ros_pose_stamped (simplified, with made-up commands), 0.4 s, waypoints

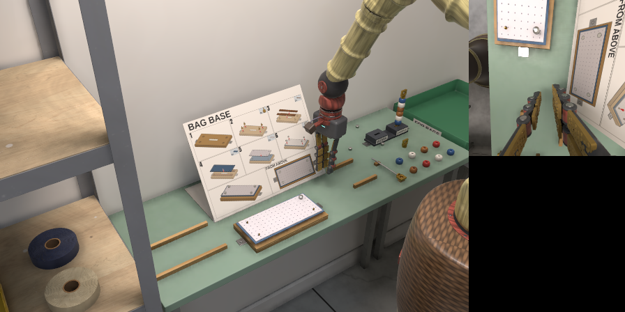R 507 -203 84, 0 1 -100, 95 -30 0, 21. Base. Camera 42 965 975, 47 -68 -57, -84 -54 -4
pose: {position: {x: 0.5073, y: -0.2031, z: 0.0837}, orientation: {x: -0.807, y: -0.591, z: -0.002, w: 0.003}}
gripper: {position: 0.0208}
base: {forward: 0.0000, left: 0.0000, turn_left: 0.000}

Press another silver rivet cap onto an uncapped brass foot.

pose: {position: {x: 0.5078, y: -0.3615, z: 0.0741}, orientation: {x: -0.807, y: -0.590, z: 0.002, w: 0.003}}
gripper: {position: 0.0238}
base: {forward: 0.0000, left: -0.0001, turn_left: 0.000}
